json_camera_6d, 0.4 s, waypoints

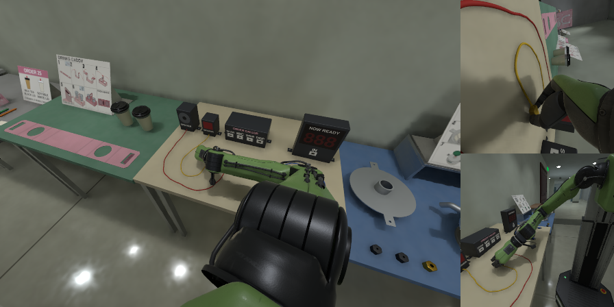R -92 15 825, 29 3 96, -91 -30 29, 7, tips 15 31 125, 15 62 126, 6 43 74, -10 40 66. Base. Head -60 47. Camera 623, 0 -69 -73
{"arm": {"position": [-0.092, 0.015, 0.825], "rotation": [-0.296, 0.953, 0.062, -0.909, -0.301, 0.288], "gripper": 0.007, "thumb": [0.015, 0.031, 0.125], "index": [0.015, 0.062, 0.126], "middle": [0.006, 0.043, 0.074], "ring": [-0.010, 0.040, 0.066]}, "base": [0.000, 0.000, 0.000], "head": [-1.048, 0.812]}

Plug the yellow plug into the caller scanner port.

{"arm": {"position": [-0.092, 0.015, 0.825], "rotation": [-0.297, 0.953, 0.063, -0.909, -0.302, 0.288], "gripper": 0.000, "thumb": [0.016, 0.046, 0.120], "index": [0.018, 0.048, 0.120], "middle": [0.006, 0.044, 0.070], "ring": [-0.010, 0.040, 0.061]}, "base": [0.000, 0.000, 0.000], "head": [-1.047, 0.812]}
